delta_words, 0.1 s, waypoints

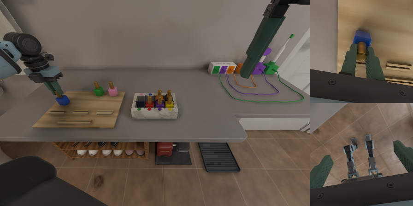R 195 77 142, 0 100 0, 93 0 -36, 110. L -456 326 439, 0 100 0, 100 0 -9, 17. Base. Camera 406, 0 67 74, 100 0 0

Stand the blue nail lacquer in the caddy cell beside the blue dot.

R right 1 L up 15 tipaway 0 close 17 B500500500
